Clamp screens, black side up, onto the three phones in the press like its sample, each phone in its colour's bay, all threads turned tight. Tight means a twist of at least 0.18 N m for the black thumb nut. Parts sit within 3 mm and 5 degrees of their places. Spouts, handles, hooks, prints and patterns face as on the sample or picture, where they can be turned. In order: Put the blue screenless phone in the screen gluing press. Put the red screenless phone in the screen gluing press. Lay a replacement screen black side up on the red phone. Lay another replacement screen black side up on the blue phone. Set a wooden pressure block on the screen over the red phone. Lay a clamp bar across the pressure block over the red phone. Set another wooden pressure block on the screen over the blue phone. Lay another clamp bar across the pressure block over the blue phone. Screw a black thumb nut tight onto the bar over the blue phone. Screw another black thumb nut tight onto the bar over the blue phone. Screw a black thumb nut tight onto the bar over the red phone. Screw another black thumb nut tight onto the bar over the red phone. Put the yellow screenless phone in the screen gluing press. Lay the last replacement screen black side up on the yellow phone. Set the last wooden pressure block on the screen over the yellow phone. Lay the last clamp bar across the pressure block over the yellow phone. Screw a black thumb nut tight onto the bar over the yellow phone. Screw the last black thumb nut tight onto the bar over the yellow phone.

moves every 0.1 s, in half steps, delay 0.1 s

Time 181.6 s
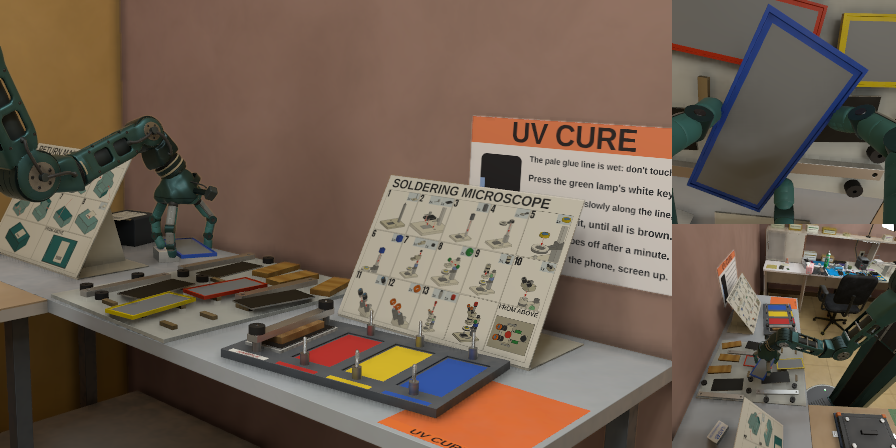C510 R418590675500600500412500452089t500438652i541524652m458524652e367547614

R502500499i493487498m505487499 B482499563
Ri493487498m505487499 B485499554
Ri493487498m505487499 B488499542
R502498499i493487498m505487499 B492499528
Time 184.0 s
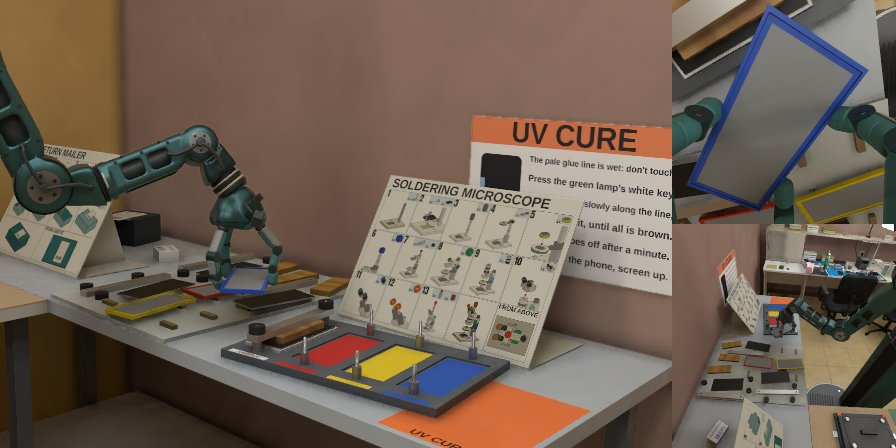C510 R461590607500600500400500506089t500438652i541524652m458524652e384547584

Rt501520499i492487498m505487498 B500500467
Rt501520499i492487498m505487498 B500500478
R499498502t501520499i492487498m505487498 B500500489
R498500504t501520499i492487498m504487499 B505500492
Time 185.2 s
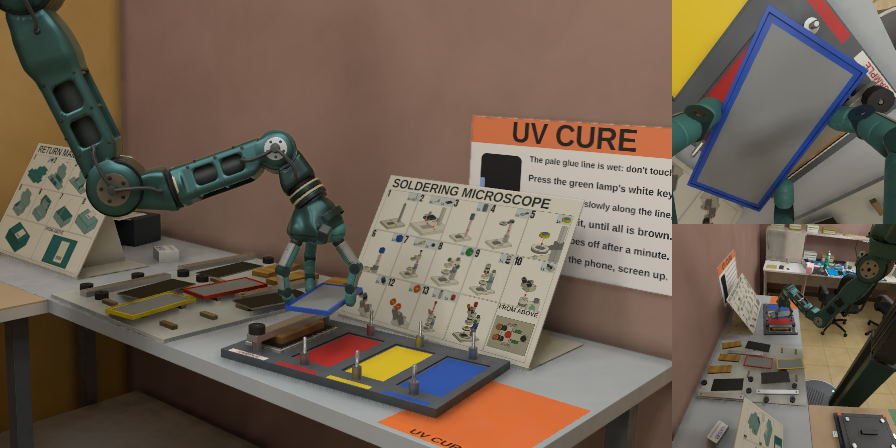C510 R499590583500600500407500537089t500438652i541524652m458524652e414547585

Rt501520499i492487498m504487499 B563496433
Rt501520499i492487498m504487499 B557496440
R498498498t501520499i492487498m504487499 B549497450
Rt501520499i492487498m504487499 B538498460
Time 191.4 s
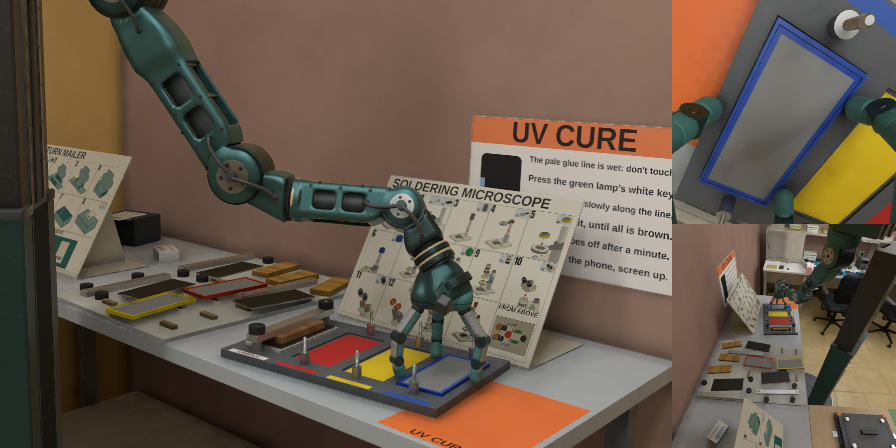C510 R544608555500600501418499557110t500436652i555532652m445532652e466539578

R498496502
R496494504
hold
R498500502
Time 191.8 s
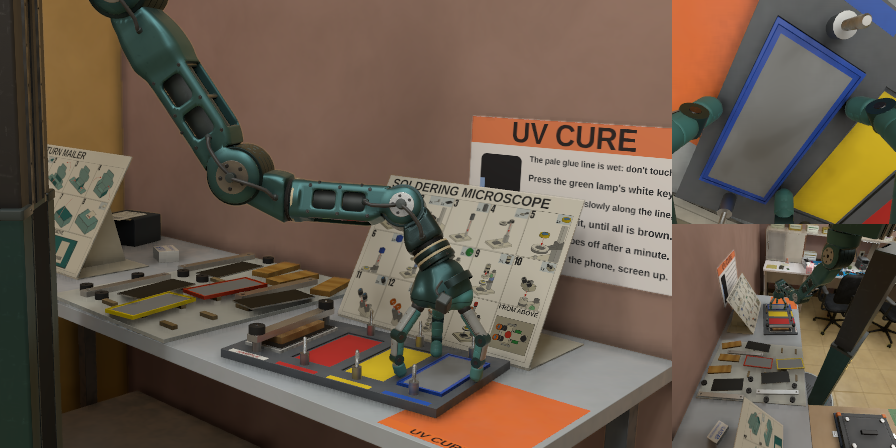C510 R544607555500600500418500557110t500436652i555532652m445532652e465540578

hold
hold
R500498500
R500488500e500488500
R500472500e500472500
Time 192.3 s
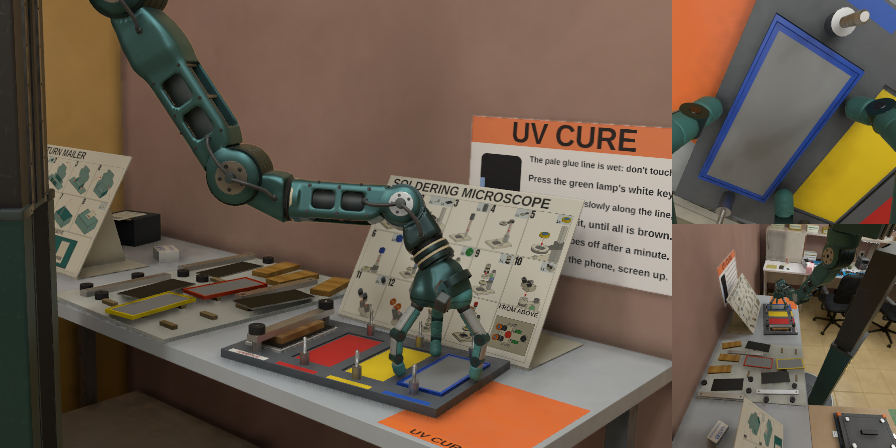C510 R543607555500600500418499557110t500436652i555532652m445532652e465540578

R500456500e498460500
R498446500e498458500
R498448500e498458500
R500454500e500456500
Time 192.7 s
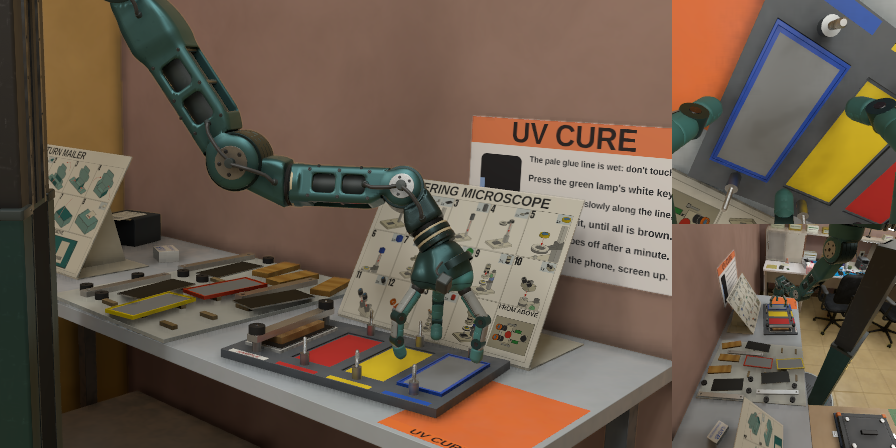C510 R543599555500600500418499557110t500436652i555532652m445532652e465533578

R500458500e502456500
R502458500e502456500
R500464500e502456500
R500476500e502462500
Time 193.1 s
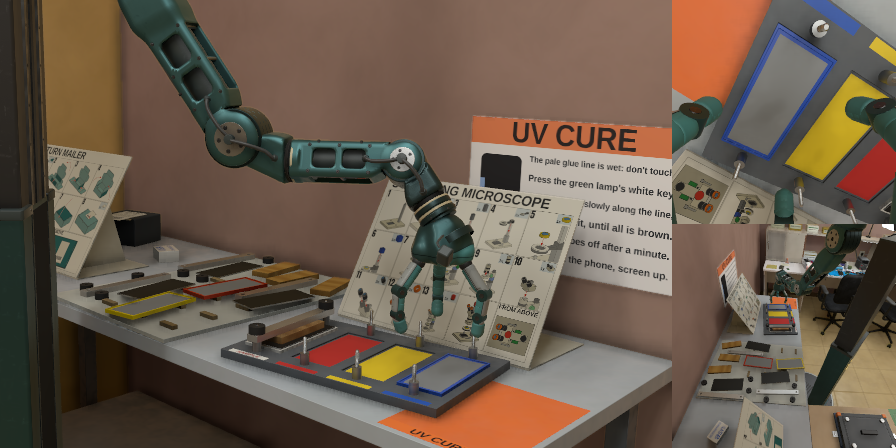C510 R543589555500600500418499557110t500436652i555532652m445532652e465524578

hold
hold
hold
hold
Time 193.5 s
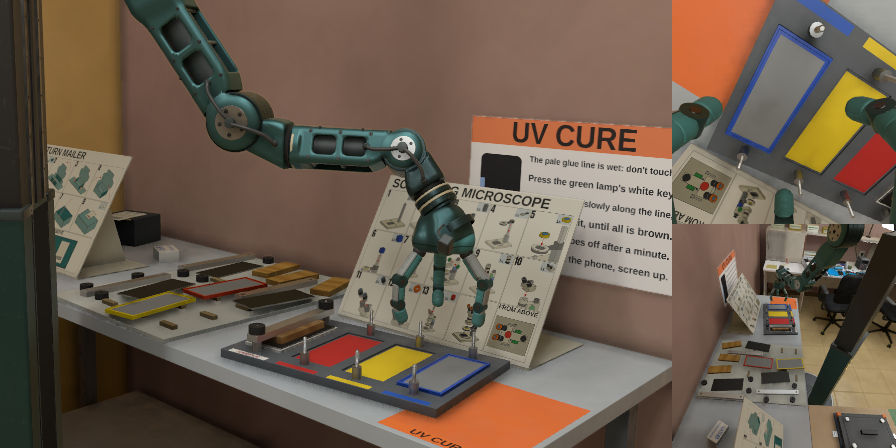C510 R543587555500600500418499557110t500436652i555532652m445532652e465519578

hold
R495500511t500501500
R493500525
R487500544500502500500
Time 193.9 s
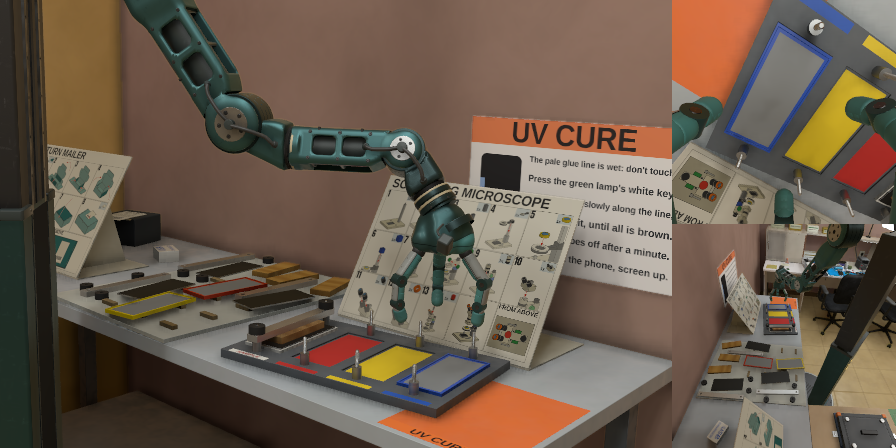C510 R543587557499600501418499557110t500437652i555532652m445532652e465519578

R483498560
R471500580500502500500
R460498597500504500500
R448500610
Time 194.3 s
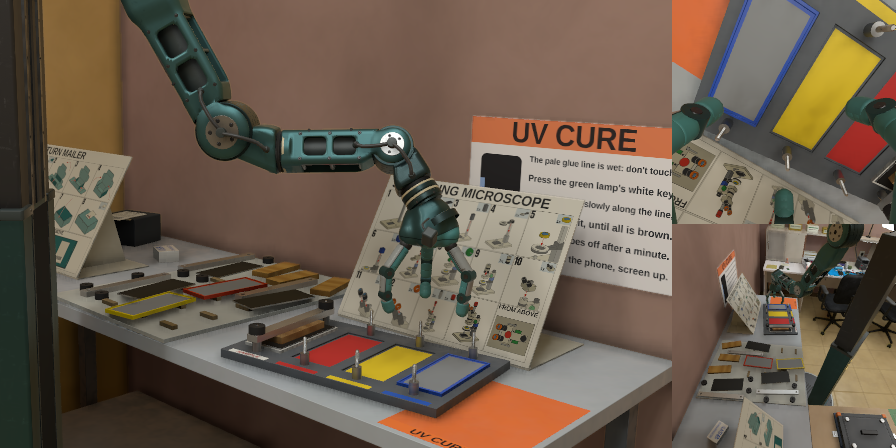C510 R538587570500600500418500558110t500437652i555532652m445532652e459523584

R439500617500504500500
R431502620500504500500
R424500617500506502500
R418502612
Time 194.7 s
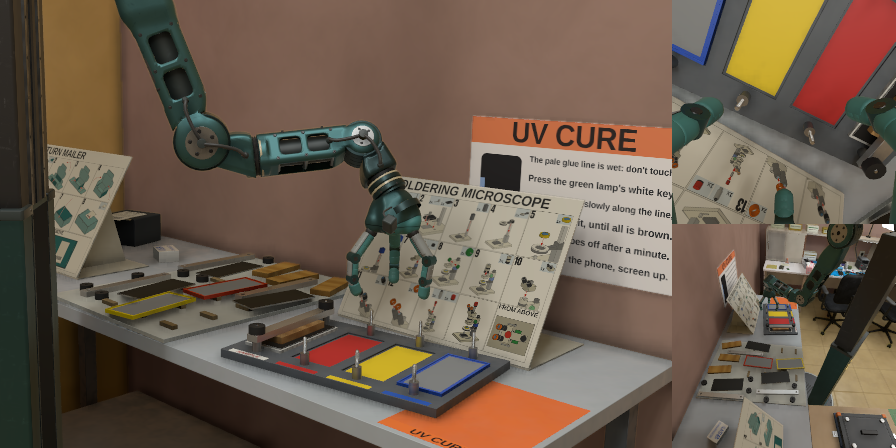C510 R525587595501600500420501560110t500437652i555532652m445532652e448528592

R413502608502504502500
R409504605502504502500
R405502601500504502500
R400504600500504502500
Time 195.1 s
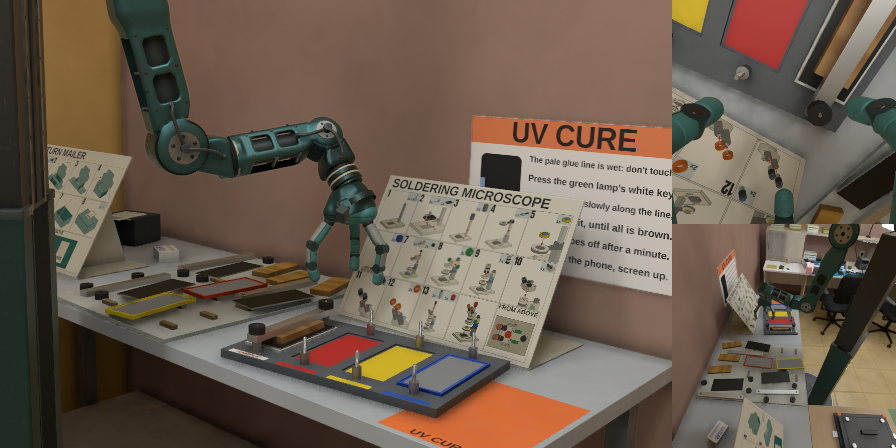C510 R504587619500600500423501563110t500437652i555532652m445532652e434531596

R400506598500506502500
R400508596
R400508596502504502500
R398512594502504502500
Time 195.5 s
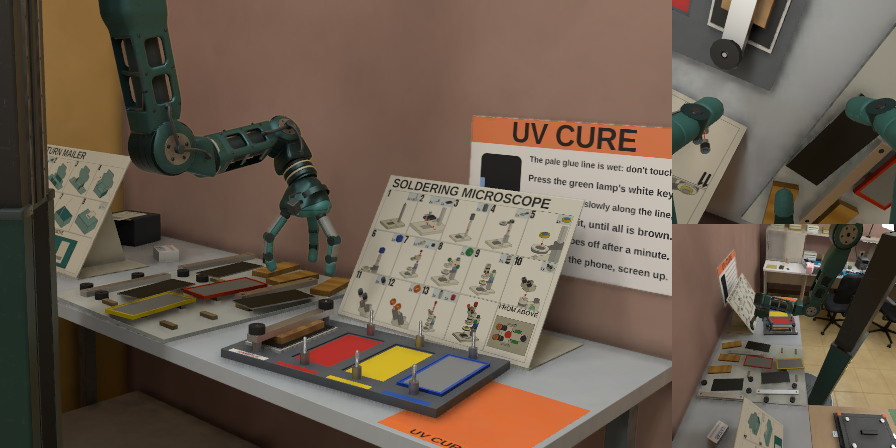C510 R486588637501600499424501566110t500437652i555532652m445532652e430532598

R396514596500504502500
R396516594500504504500
R397520592500504504500
R404522581500504504500
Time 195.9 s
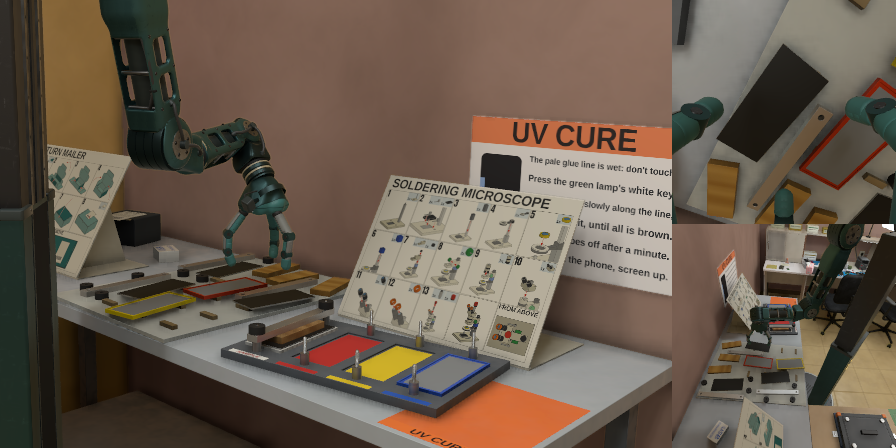C510 R465591656501600499427501568110t500437652i555532652m445532652e427531605

R411522570500504502500
R424522555502504502500
R438520541
R457514527500502504500
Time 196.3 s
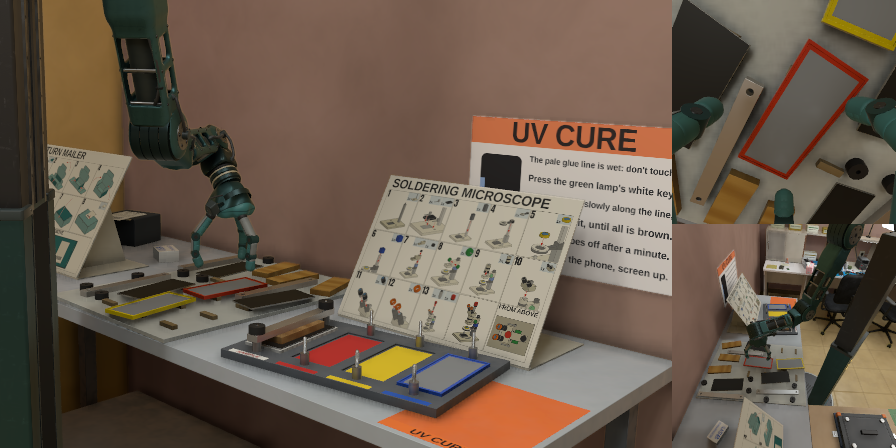C510 R446596670501600500429501570110t500437652i555532652m445532652e424527618

R471510515
R485506508
R494502503
hold
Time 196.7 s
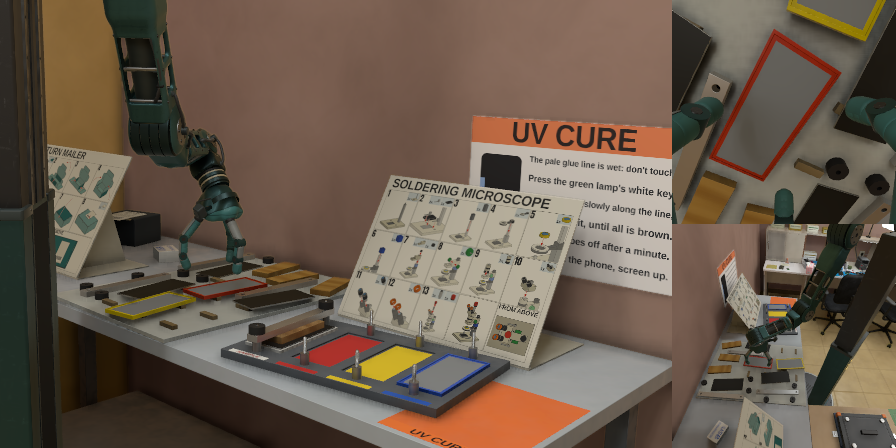C510 R442597672500600499429500571110t500437652i555532652m445532652e423526620

hold
hold
hold
R500506502
R502516502502500498500
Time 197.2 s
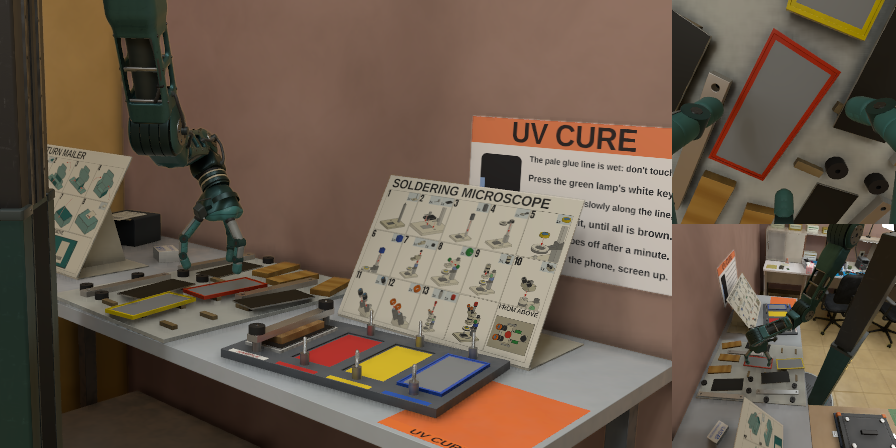C510 R442597672499600499429500570110t500437652i555532652m445532652e423526620

R502526502
R500536500502502500500
R500540502
R500540500
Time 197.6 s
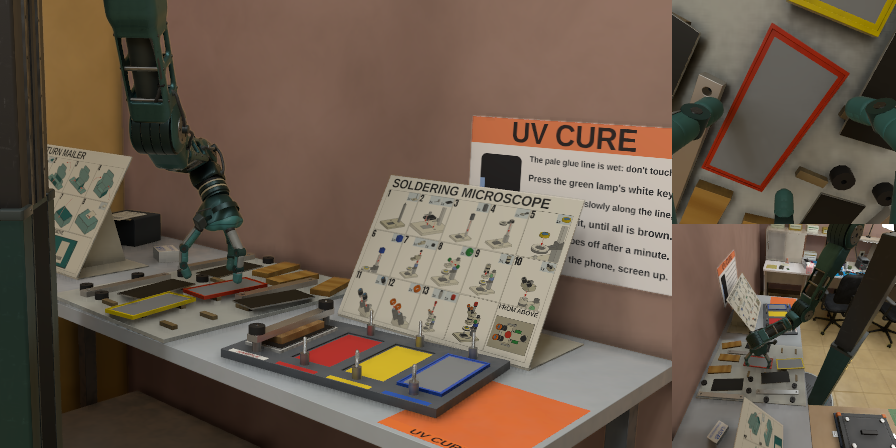C510 R442605672500600501430500571110t500437652i555532652m445532652e423525622

R500532500
R500522500
Rt500503500i497498500m503498500
Rt500508501i492495500m508495500
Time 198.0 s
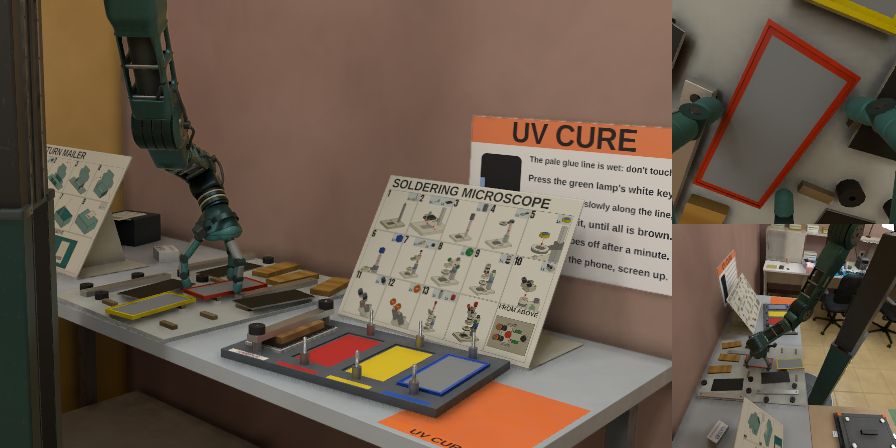C510 R442608672502600500430501571110t500437651i555532652m445532652e423524625

Rt500512501i489493500m511494500
R500512500t500512501i489494500m511494500
Rt500511501i489494500m511494500
Rt500500501i496498500m504498500
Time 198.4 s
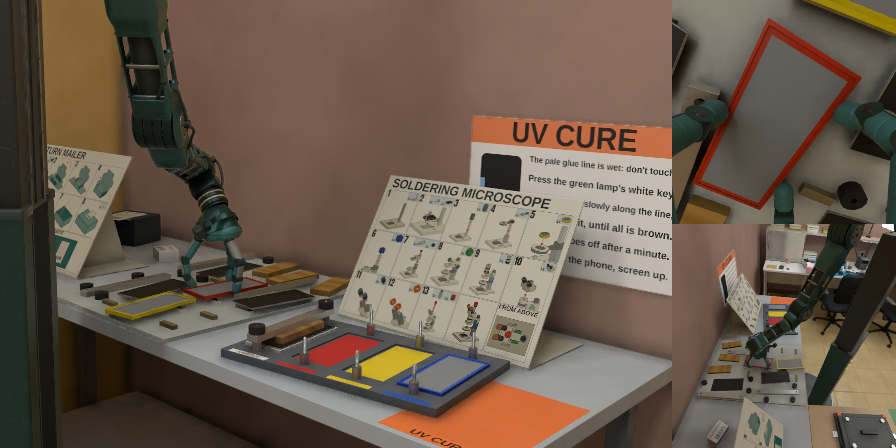C510 R442608672502600499430502571094t500441652i546527652m453527652e423524626

Rt500504501i493496500m507496500
hold
hold
hold
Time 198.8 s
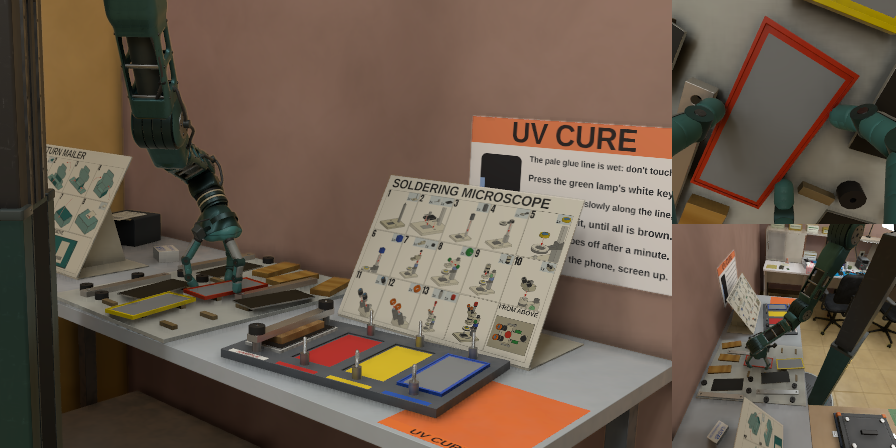C510 R442608672502600499430502571091t500438652i543525652m457525652e423524626

hold
R500502500
R500490500
R506468495502498504500
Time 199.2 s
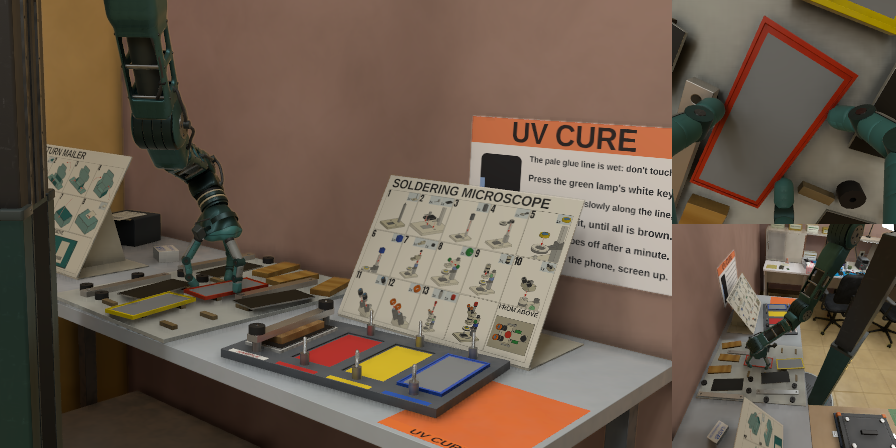C510 R442608672502600499430502571089t500439652i542524652m458524652e423524626

R511450487t500510500i493496499m507496499
R526442465502496502500t500509500i492495499m508495499
R542444441t500510499i491495498m509495498
R543460437500496500500t500502500i502501501m498501501
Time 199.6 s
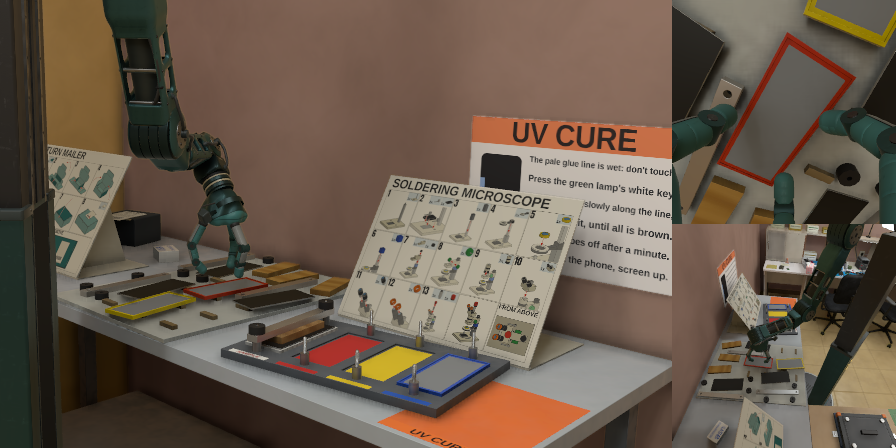C510 R446598668500600501428500570070t500450653i534520652m466520652e424527618

R526482461t500505500
hold
hold
R495496509t500501500i502501500m498501500 B500500500
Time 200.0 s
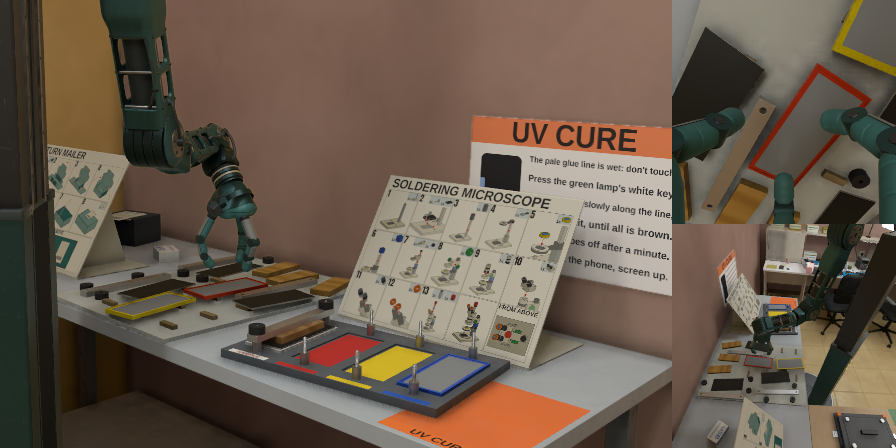C510 R451594661500600501428500569070t500456652i537521653m463521653e424530609

R488492515t500493500i507504500m494504500
R479492526500502500500t500488500i511506500m489506500
R472496537t500483500i515508500m486508500
R470508541500502502500t500487500i512507500m488507500
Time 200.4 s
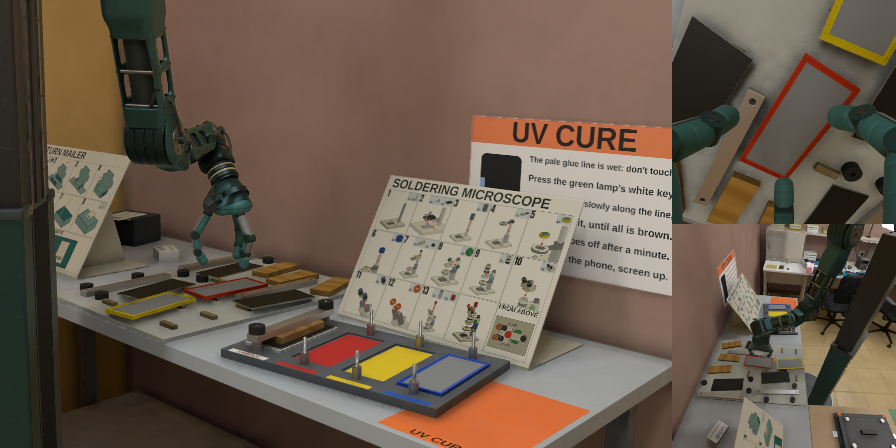C510 R447593665500600501428500570086t500448653i544526653m456526653e424529611

R472520537t500492500
R481526526500502500500
R489522513500502500500
R494512505
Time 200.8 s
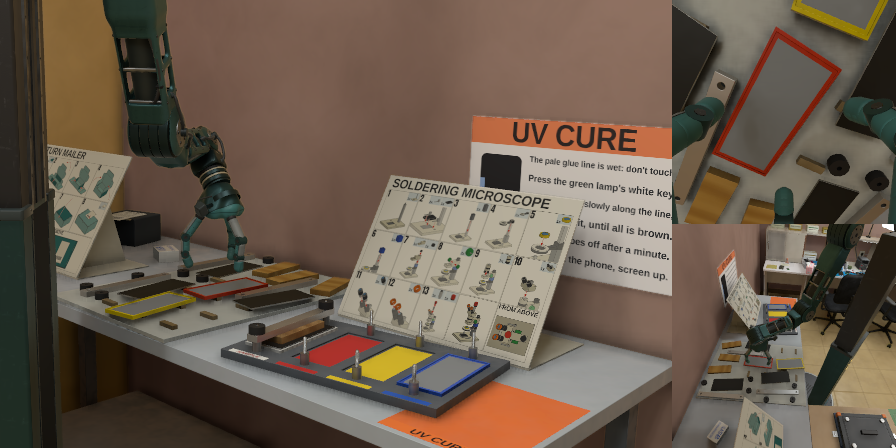C510 R443597672500600500429500570108t500438653i554531653m446531653e423527619

hold
R500498500500500500500
hold
R502500502
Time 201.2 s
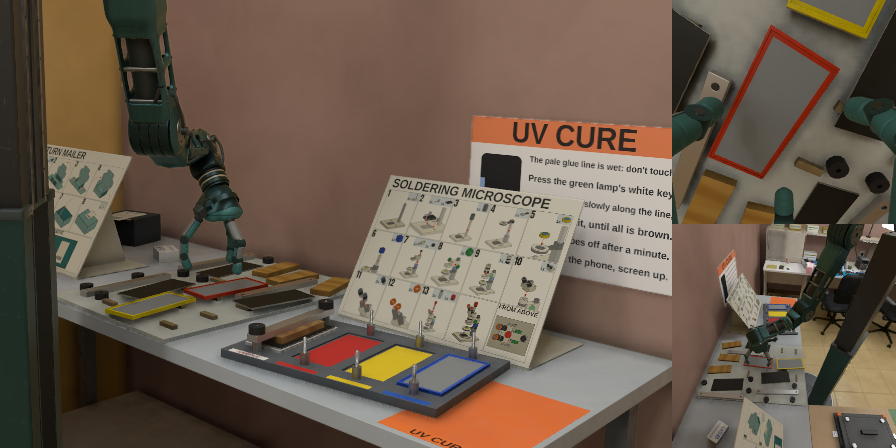C510 R442597672500600500429500571108t500438653i554531653m446531653e423526620

R502508500
R502516500
R502526498
R502534500
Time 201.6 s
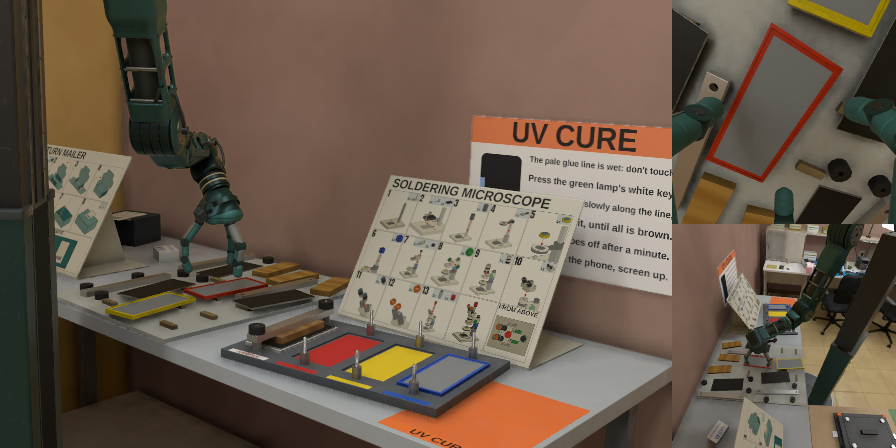C510 R442600672500600500429500571108t500438653i554531653m446531653e423526621

R500540500
R500538500
R500530500
R500520500
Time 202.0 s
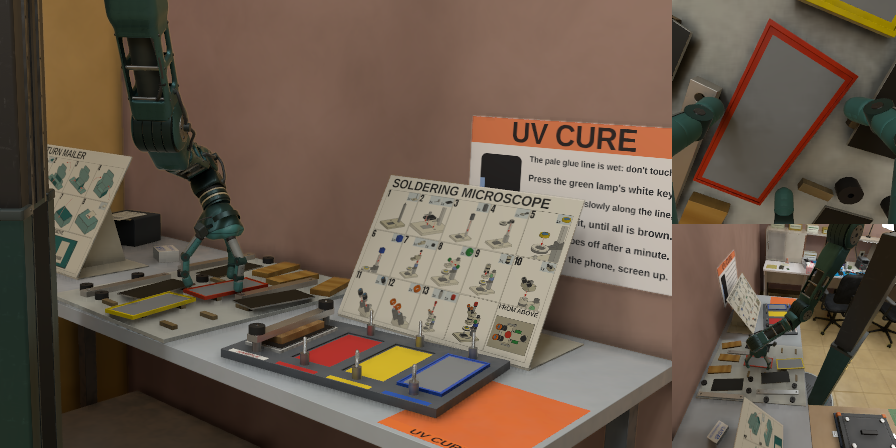C510 R443608672500600500429500571108t500437652i554531653m446531653e423524624

Rt500506500i498499500m502499500
Rt500512501i493496500m506496500
R500512498t500515501i490494500m510494500
Rt500513501i490494500m510494500
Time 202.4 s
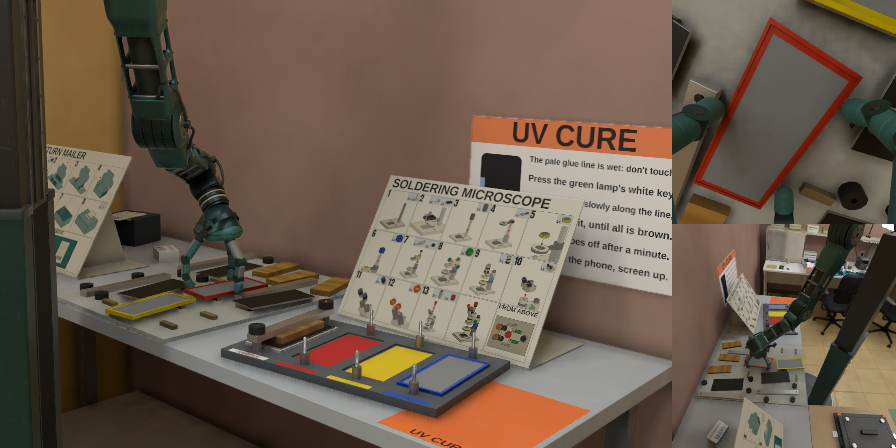C510 R443608672502600499429503571102t500439652i550529653m449529653e423524626

Ri490494500m510494500
Rt500501500i499500500m501500500
Rt500507500i494497499m506497499
hold
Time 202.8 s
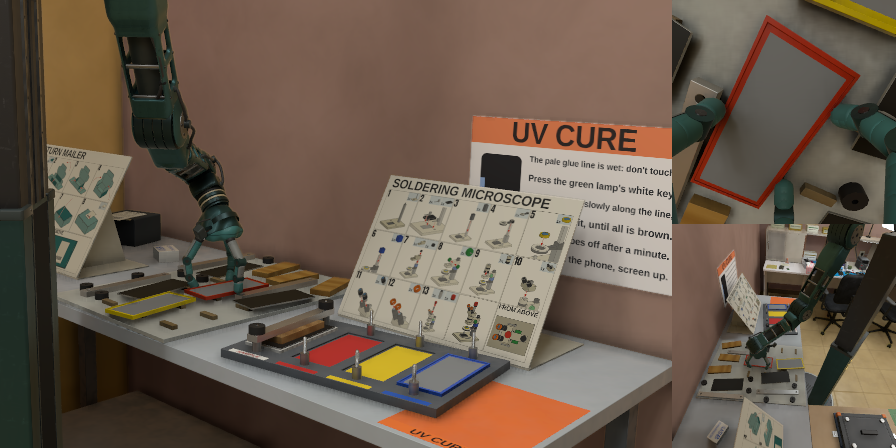C510 R443608672502600499429503571093t500438652i544526653m455526653e423524626

Rt500511500i492496499m508496499
Rt500512500i493496499
hold
hold
R498500500
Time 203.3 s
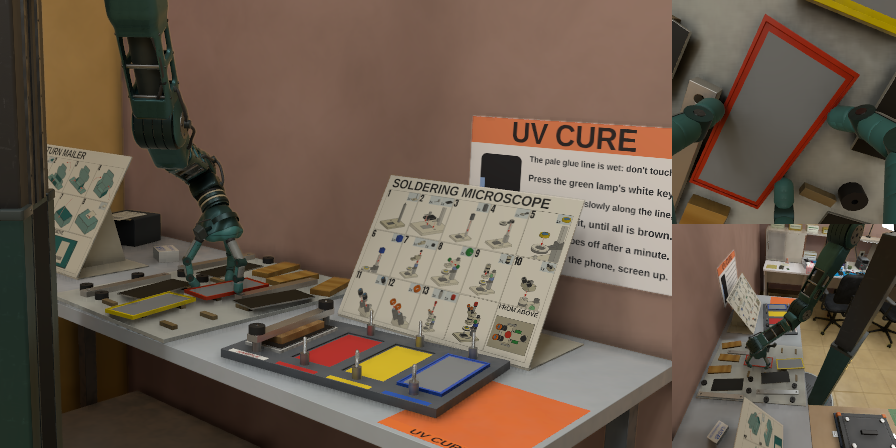C510 R443608672502600499429502571089t500438651i541524652m458524652e423524626

R500488498
R504468496
R510452485502498504500t500510500i493496499m507496499
R526442465502496502500t500509500i491495499m509495499
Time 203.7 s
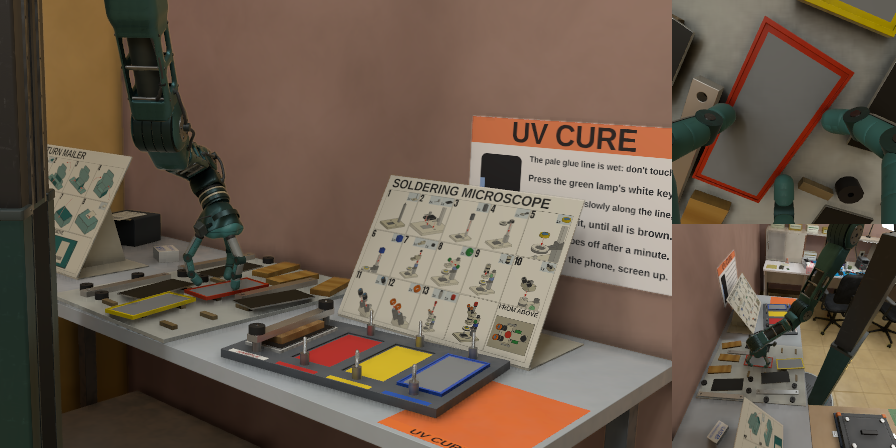C510 R443605672501600499429501571075t500449652i537521651m462522652e423525623

R542444443500496500500t500501501i502501501m499501501
R544460439500496500500t500503500
R526482461t500501500
hold
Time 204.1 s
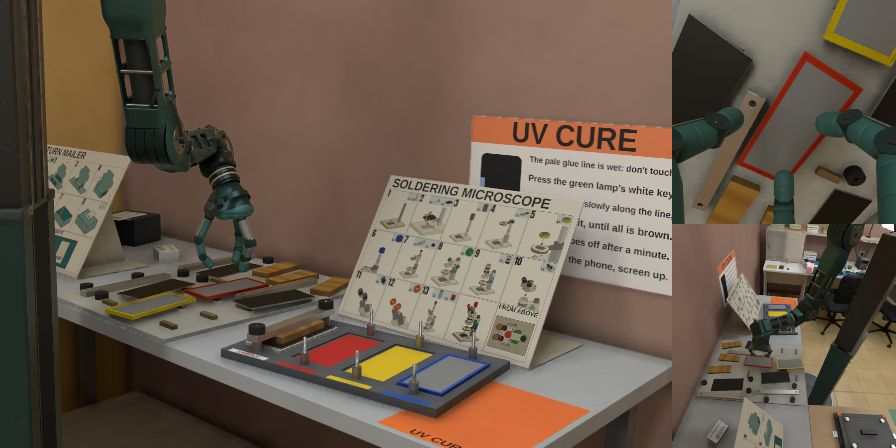C510 R450594663500600501427499569068t500454652i535520652m465520652e424530610

hold
R495496509t500499500i502501500m498501500
R490492517t500493500i506504500m494504500
R483492528500502500500t500488500i511506500m489506500
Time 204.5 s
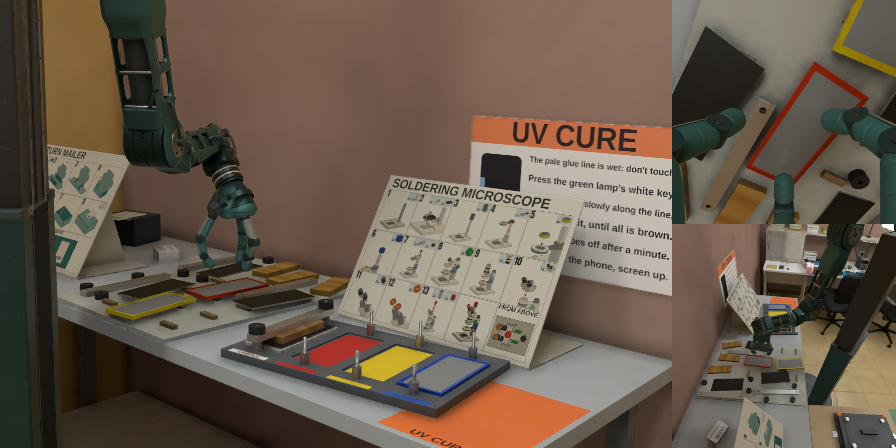C510 R450594662500600500427500568071t500456652i537522652m462522653e424530609

R478496539t500484500i515508500m486508500
R477508543500502500500t500485500i514508500m486508499
R478520541500502500500
R485524528m495503500
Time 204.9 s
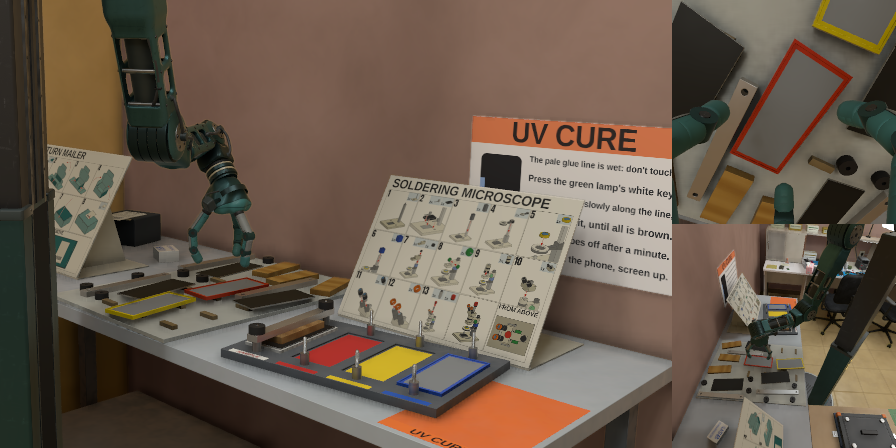C510 R446593669500600500428500569102t500440652i551530653m449529653e424528616

R492520515
R496512504
hold
hold
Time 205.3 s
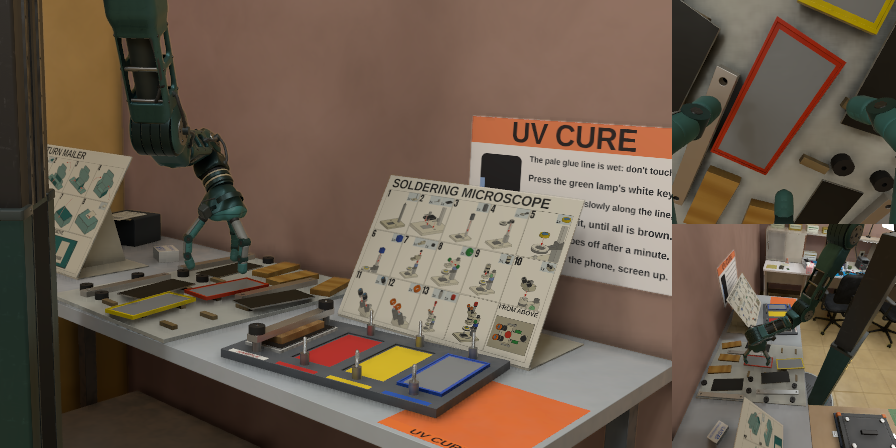C510 R444597673500600500428500570113t500435652i556532652m444532653e424526621

R502506500500502500500
R502516500
R502528500
R502536500
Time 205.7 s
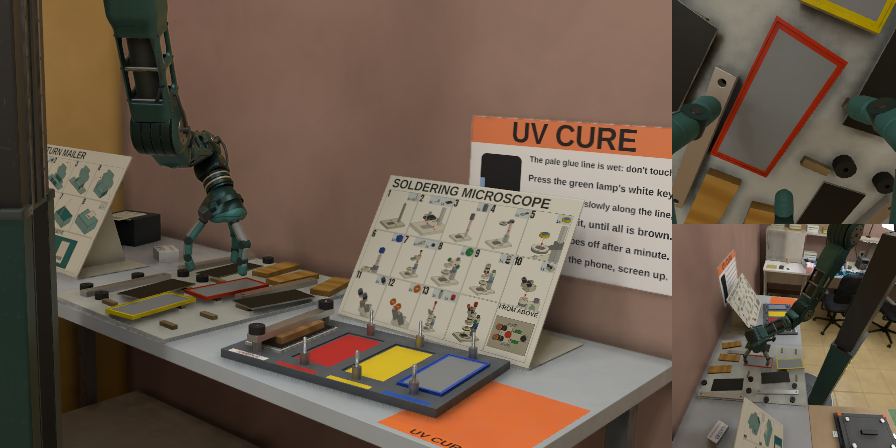C510 R444599673500600500429500570113t500435652i556532652m444532653e424526621

R500540498
R500538498
R500530500
R500520500
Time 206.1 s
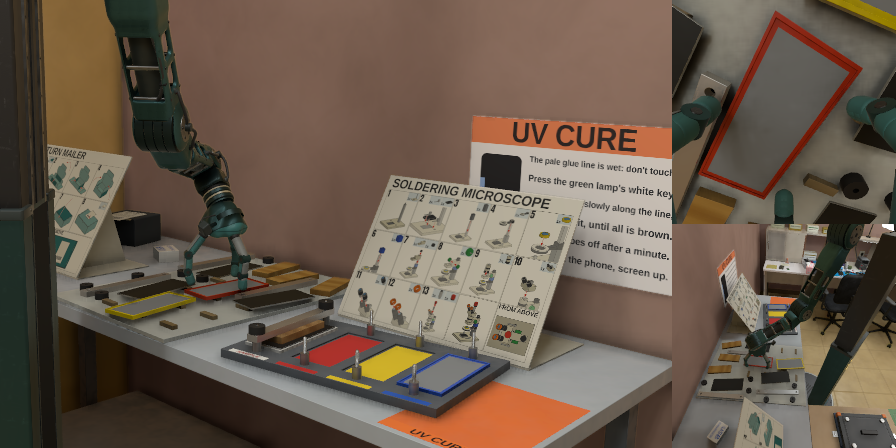C510 R444607672500600500429500570113t500435652i556532652m444532653e424525624

R500514500t500508501i497498500m502499500
Rt500514501i493496500m507496500
Rt500517501i489494500m510494500
Rt500514501i489494500m510494500
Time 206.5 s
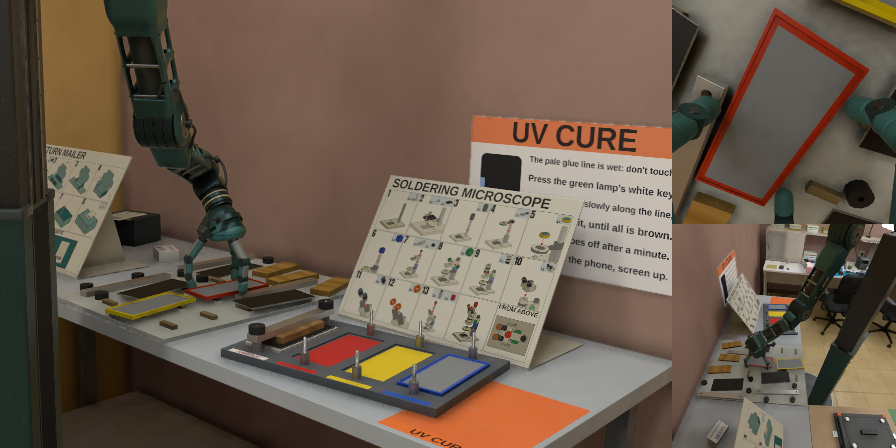C510 R445608672502600499429502571109t500436652i553531652m446531653e424523626

Rt500512501i489494500m510494500
Rt500507501i491495500m510494500
Rt500503501i497498500m503498500
Rt500507500i497498499m503498499
